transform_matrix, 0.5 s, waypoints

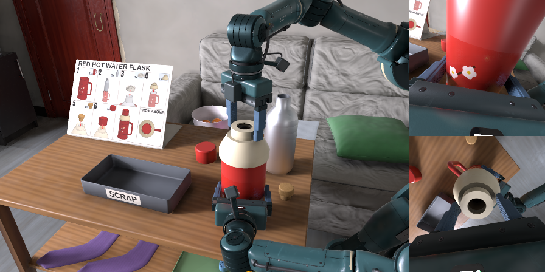R 525 -29 263, 0 0 -100, -54 84 0, 77. L 525 -31 90, -18 -98 -6, -98 18 -1, 105. Base. Camera 620 603 596, -1 -88 -48, -100 3 -4
right matrix: -0.839 -0.544 -0.003 0.525 -0.544 0.839 0.002 -0.029 0.002 0.004 -1.000 0.263; gripper: 0.077
left matrix: -0.017 -0.983 -0.183 0.525 -0.053 0.183 -0.982 -0.031 0.998 -0.007 -0.055 0.090; gripper: 0.105
base: 0.000 0.000 0.000

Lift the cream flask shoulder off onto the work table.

right matrix: -0.986 0.167 -0.003 0.525 0.167 0.986 -0.003 -0.029 0.002 -0.003 -1.000 0.263; gripper: 0.039
left matrix: -0.017 -0.983 -0.182 0.525 -0.054 0.183 -0.982 -0.032 0.998 -0.007 -0.057 0.090; gripper: 0.095
